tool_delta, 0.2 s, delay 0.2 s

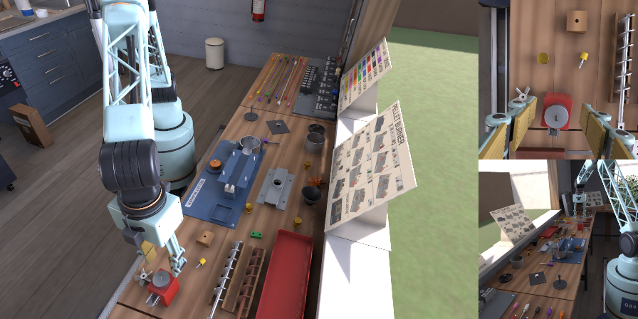R -171 675 364, 1 100 2, 91 0 -41, 70. Base. Camera 823, 2 66 75, 100 -3 0

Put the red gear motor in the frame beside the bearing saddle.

R479500503500497501500 B500500500
